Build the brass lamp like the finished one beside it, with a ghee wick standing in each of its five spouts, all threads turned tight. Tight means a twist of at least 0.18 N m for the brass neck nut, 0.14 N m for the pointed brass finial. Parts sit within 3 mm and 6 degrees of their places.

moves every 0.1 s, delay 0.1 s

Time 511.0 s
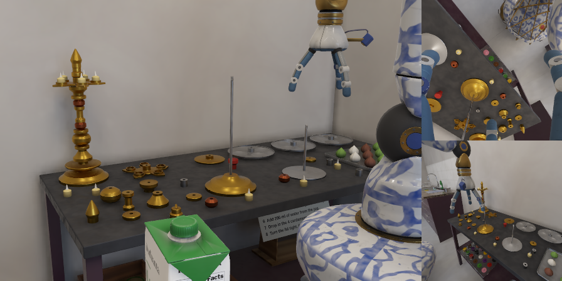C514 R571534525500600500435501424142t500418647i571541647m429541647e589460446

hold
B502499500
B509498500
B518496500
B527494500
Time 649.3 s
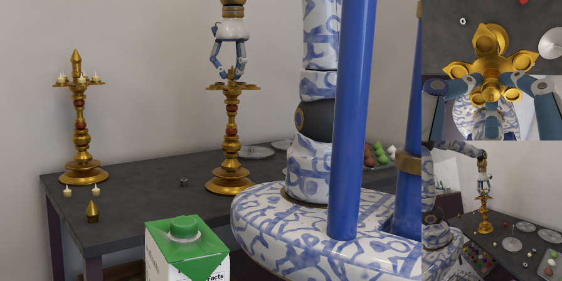C514 R515529558501600500599500490025t500478645i518509645m483510645e552460486

R500500499500547500500
R500500500500533500500
R500500500500518500500
hold
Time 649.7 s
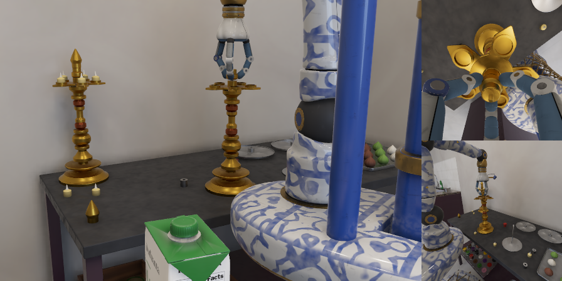C514 R515529558500600500570500429025t500478646i518509645m482509645e552460485

hold
hold
Rt500505498i493498497m507495497
R500500499500497500500t500499500i500499500m501500500
R500500499500488500500i501500500m499500500
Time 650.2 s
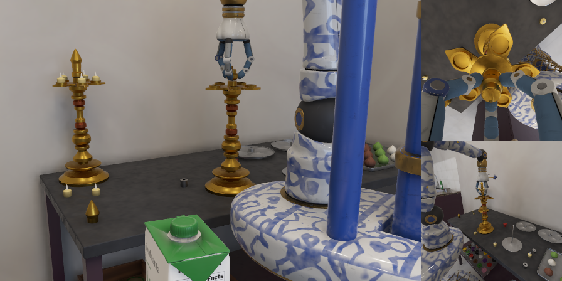C514 R515529558500600500566500425025t500478646i518509645m482509645e552460485

R500500500500476500500t500499500i501501500m499501500
R500500500500462500500t500499500i501501500m498501500
R500500500500452500500t500498500i502501500m498502500
R500500500500447500500i502501500
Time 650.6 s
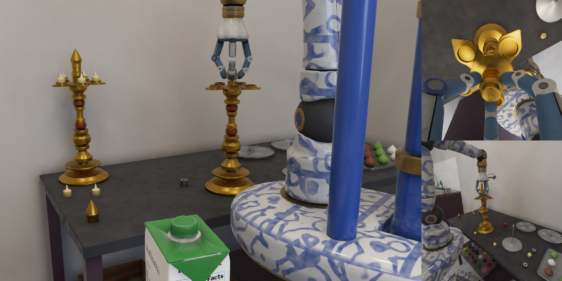C514 R515529557500600500588500452030t500476646i520511645m480510646e552460485

R500500500500446501500
R500500500500446501500
R500500500500446500500t500499500i502501500m498501500
R500500500500445500500i502502500m497502500
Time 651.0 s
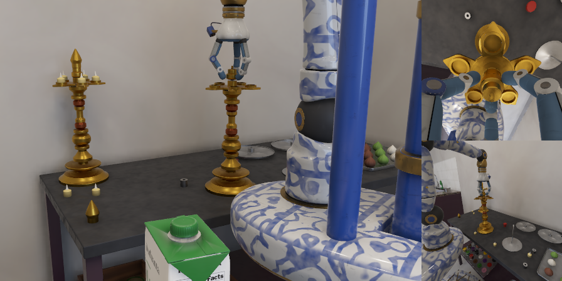C514 R515529557500600500596500529034t500474646i521511646m479511646e553460485

R500500500500445500500t500498501i502502501m498502501
R500499500500446500500m498502501
R500499500500446500500i501501501
R500500500500446500500
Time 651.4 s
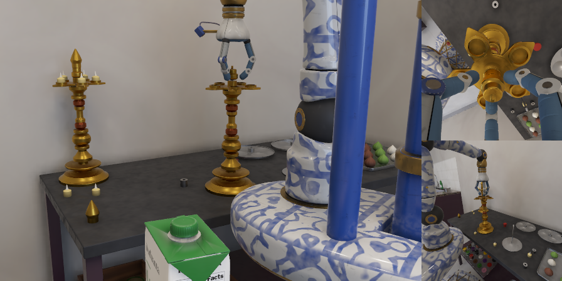C514 R515529557500600500544500590039t500472647i524513646m476514646e552460485

R500500500500446500500
R500500500500446500500
R500500500500446500500
R500500500500446500500
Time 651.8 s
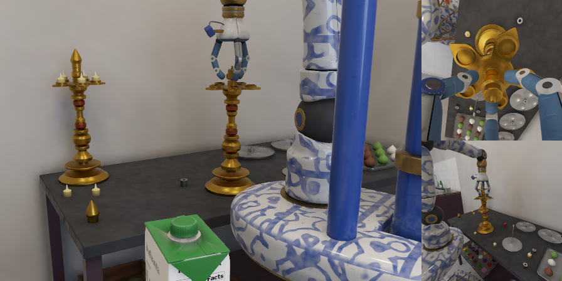C514 R515529557500600500466500594040t500472647i524514647m476514647e552460485

R500500500500445500500
R500500500500445500500
R500500500500446500500
R500500500500446500500
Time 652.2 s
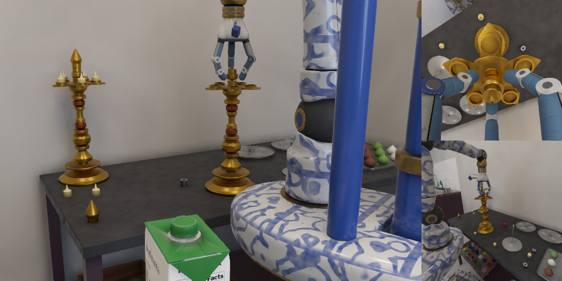C514 R515529557500600500408500539040t500472647i524514647m476514647e552460485

R500500500500446500500
R500499500500446500500
R500499500500446500500
R500500500500446500500
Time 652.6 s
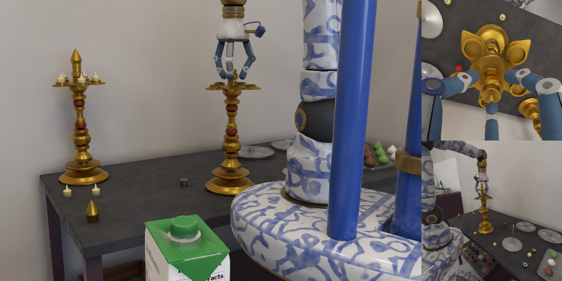C514 R515529557500600500408500460040t500472647i524514647m476514647e552460485

R500500501500446500500
R500500500500446501500
R500500500500447501500t500504500i497499500m502499500
R501500500500457500500t500506500i495497500m504497500
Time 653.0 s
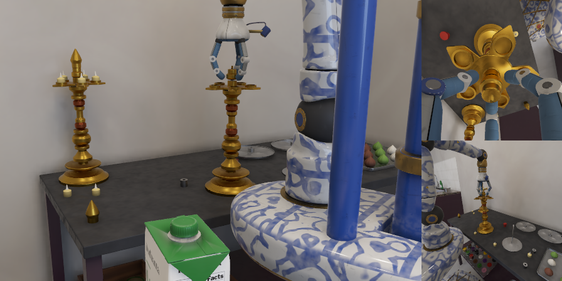C514 R515529558500600500465500406040t500472647i524514647m476514647e552460485

R500500500500469500500t500506500
R500500500500484500500t500505500i496497500m504497500
R500500500500497500500t500503499i498499499m502499499
R500500500500511500500t500507497i493496497m507497497
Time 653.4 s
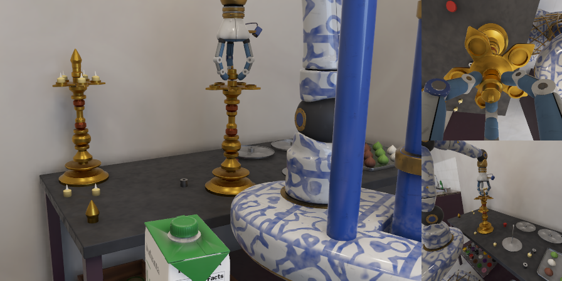C514 R515529558500600499512499401030t500477647i519511647m480511647e552460486

R500500499500524500500t500508496i492496496m508496496
R500499499500538500500t500508496i491495496m508495496
R500499499500549500500t500506497i493498497m505495497
R500499500500553499500t500508497i490497496m508493496
